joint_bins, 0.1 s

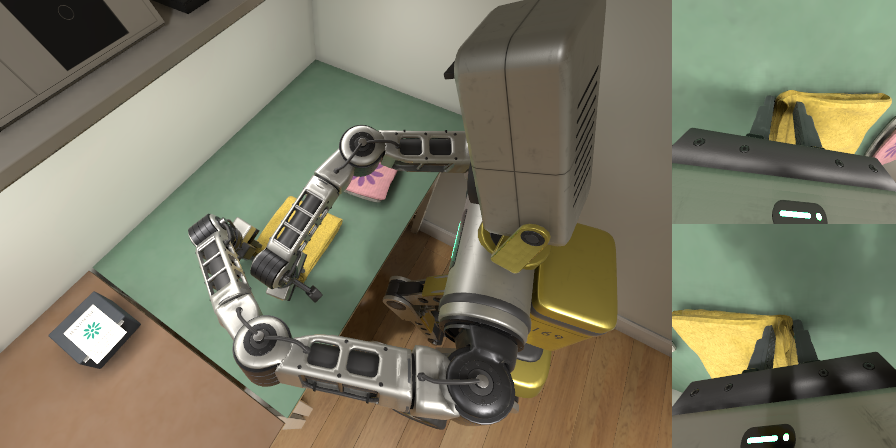R joints 94 -16 -112 63 -80 90 -103, 416 71 799, 0 -32 -95, 1 95 -32, 25. L joints 86 15 -100 55 -69 71 21, 555 47 799, -8 -32 -94, -23 -92 33, 26. Torso joints 319. Base. Camera 196 330 1595, 20 -47 -86, -93 -36 -2

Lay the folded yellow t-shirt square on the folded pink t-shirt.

127 124 126 121 129 133 125 48 127 129 130 127 130 128 125 47 128 128 128 128
